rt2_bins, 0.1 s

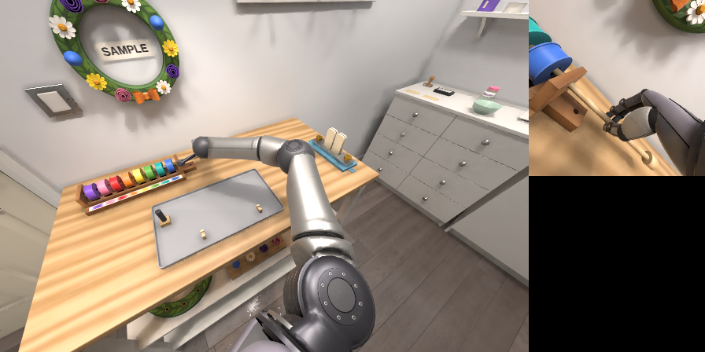R 678 -340 54, 32 -12 -94, 86 -39 34, 5, tips 13 29 105, 21 46 106, 5 47 105, -9 36 47. Base. Head -50 45. Camera 103 -65 516, 45 -54 -71, -77 -64 0

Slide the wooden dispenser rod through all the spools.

0 129 130 128 128 128 128 255 128 128 128 128 128 128 128 128 128 128 128 128 128 128 128 128 128
